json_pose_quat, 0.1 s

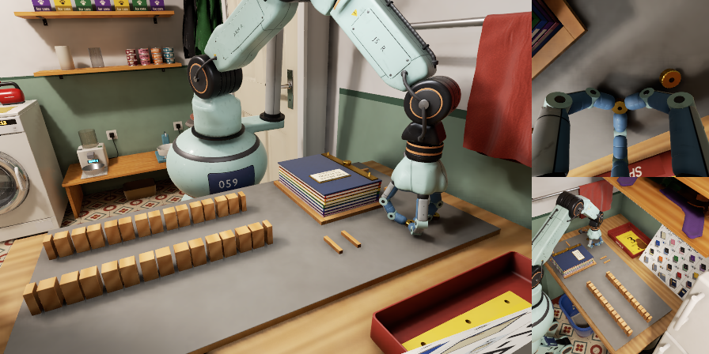R 509 225 10, 0 0 -100, 90 43 0, 15, tips 0 -16 132, 13 7 132, -13 7 131. Base. Camera 884 -243 363, -84 36 -40, 41 91 -4
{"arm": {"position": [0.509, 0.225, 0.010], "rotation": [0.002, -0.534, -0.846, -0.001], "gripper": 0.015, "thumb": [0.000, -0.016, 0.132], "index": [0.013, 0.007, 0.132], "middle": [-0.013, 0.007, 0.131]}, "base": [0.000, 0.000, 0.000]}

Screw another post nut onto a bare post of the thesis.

{"arm": {"position": [0.509, 0.226, 0.015], "gripper": 0.000, "thumb": [0.000, -0.013, 0.130], "index": [0.007, 0.004, 0.128], "middle": [-0.008, 0.004, 0.128]}}
